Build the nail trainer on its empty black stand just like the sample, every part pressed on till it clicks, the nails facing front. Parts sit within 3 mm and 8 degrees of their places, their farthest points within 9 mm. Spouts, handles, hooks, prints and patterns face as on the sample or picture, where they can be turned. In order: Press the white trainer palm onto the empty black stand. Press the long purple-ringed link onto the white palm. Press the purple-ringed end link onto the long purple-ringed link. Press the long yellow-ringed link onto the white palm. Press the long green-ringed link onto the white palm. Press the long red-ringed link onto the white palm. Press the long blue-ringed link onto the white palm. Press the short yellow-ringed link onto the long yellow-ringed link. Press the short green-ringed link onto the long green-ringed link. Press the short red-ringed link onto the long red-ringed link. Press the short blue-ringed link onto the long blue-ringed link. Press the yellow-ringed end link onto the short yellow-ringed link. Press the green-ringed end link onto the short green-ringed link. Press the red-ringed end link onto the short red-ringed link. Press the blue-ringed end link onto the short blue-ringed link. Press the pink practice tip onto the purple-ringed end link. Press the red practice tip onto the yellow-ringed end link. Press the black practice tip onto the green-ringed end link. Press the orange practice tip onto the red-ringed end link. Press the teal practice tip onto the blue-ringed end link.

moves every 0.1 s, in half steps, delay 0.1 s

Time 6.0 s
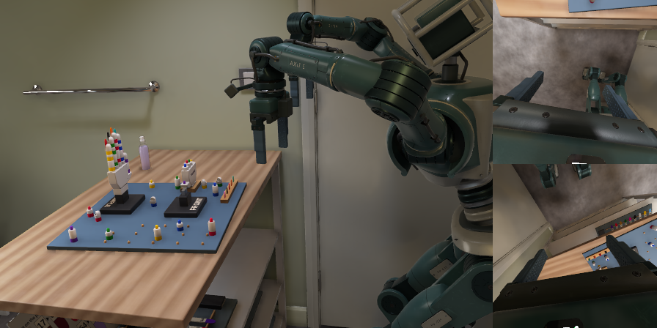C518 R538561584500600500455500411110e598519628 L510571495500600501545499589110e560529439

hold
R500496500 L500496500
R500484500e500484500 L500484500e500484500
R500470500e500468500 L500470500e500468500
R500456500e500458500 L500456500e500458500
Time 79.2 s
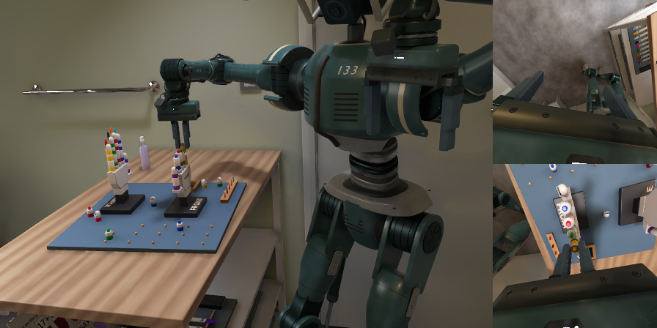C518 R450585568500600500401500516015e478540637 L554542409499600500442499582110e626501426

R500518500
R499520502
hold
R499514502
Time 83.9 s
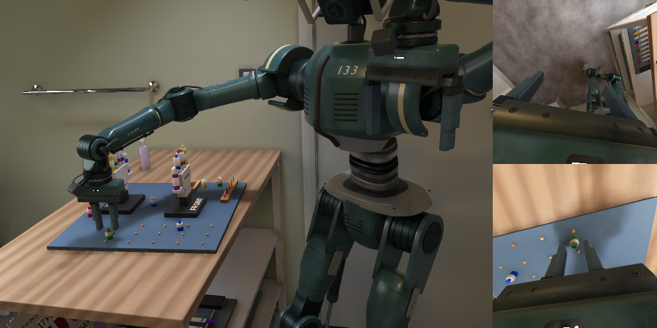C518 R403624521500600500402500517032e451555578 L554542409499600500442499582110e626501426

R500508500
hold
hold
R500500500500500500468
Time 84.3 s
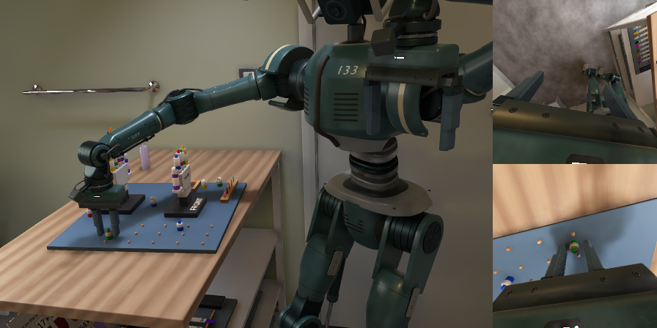C518 R403627521500600500401500517032e451557577 L554542409499600500442499582110e626501426

hold
hold
hold
hold
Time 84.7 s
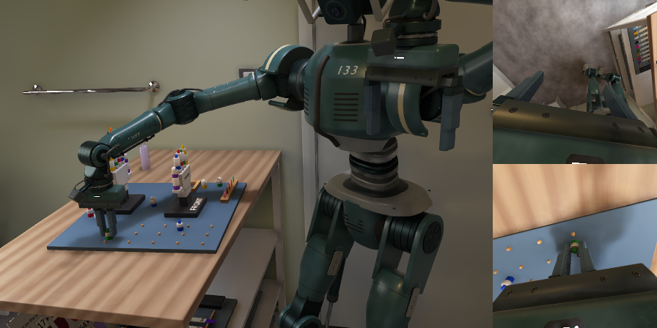C518 R403627521500600500401500517016e451557577 L554542409499600500442499582110e626501426

hold
R500496500
R500482500
R502460501
R508430506
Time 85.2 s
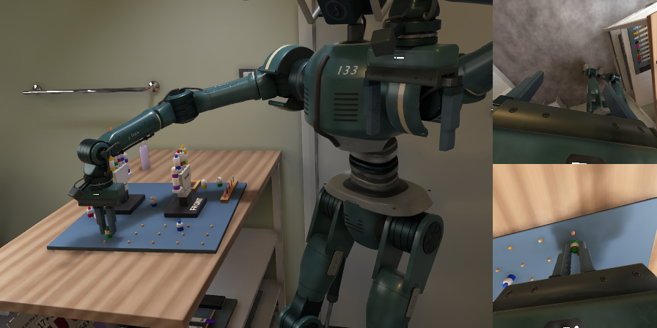C518 R403624521500600500402500517015e451556578 L554542409499600500442499582110e626501426

R516406512
R527396524
R538400535
R549410544
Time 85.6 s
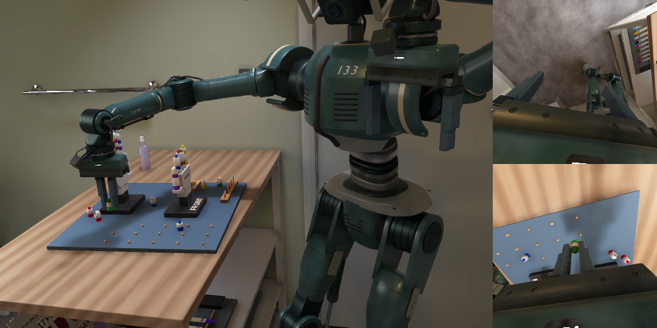C518 R408605525499600500402499517015e451548585 L554542409499600501442499582110e626501426

R557418550
R564426558
R569432562
R573442565e530476575
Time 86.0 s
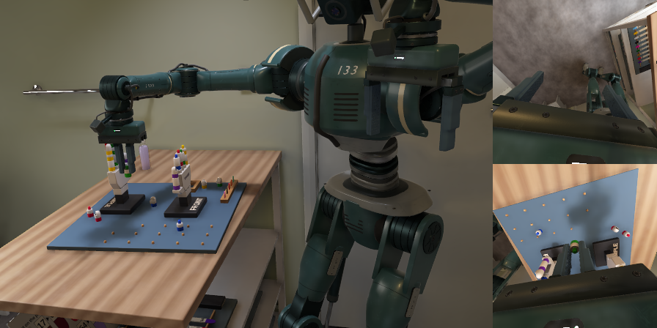C518 R422586537499600500402499517015e455541605 L554542409499600501442499582110e626501426

R576448568
R580456570
R581464572
R578476569
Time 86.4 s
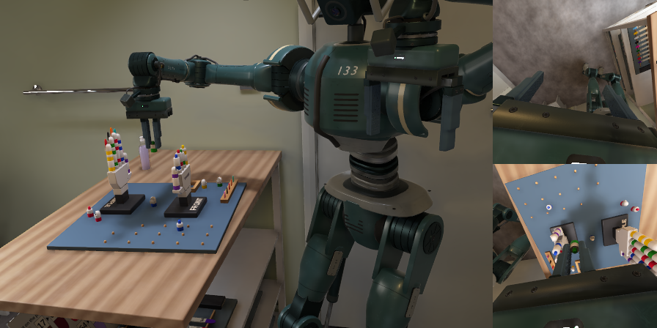C518 R436577550499600500402499517015e461538618 L554542409499600501442499582110e626501426

R573488565
R551502545
R527510524
R511510509
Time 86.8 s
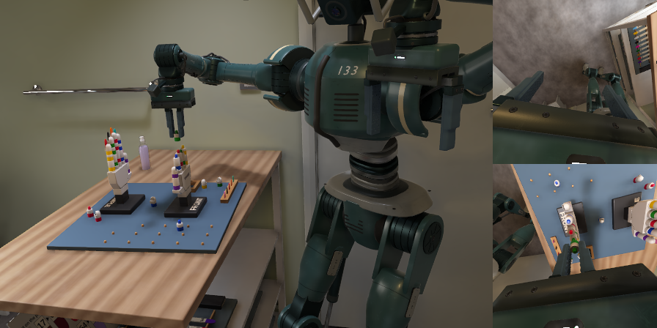C518 R449575562499600500402499517015e471539631 L554542409499600500442499582110e626501426

hold
hold
hold
R497512500
R497524500
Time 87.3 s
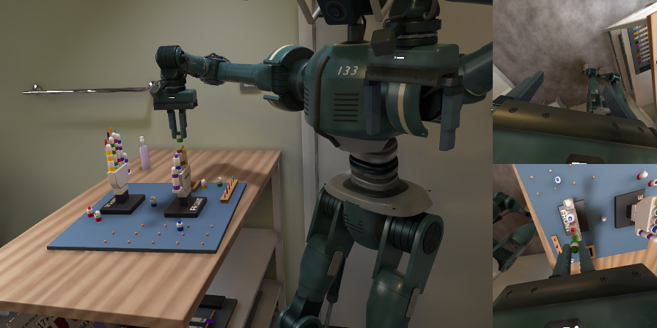C518 R450576562500600500402500517015e472539632 L554542409499600500442499582110e626501426

R500528500
R500524500
R500524500
R500522500
